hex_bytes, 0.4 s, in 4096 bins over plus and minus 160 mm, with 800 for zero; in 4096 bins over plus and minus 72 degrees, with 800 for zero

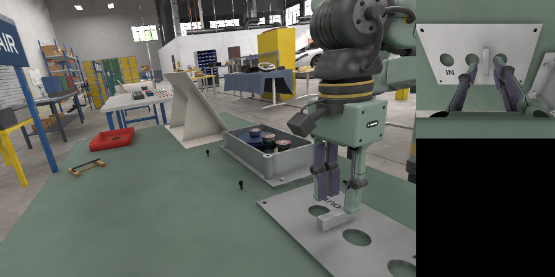R 178 215 315, 0 100 0, -33 0 94, 34. Base. Camera 1139, -4 30 95, 99 12 0

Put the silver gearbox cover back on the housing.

7FF8038C88008017F9B6C800800800
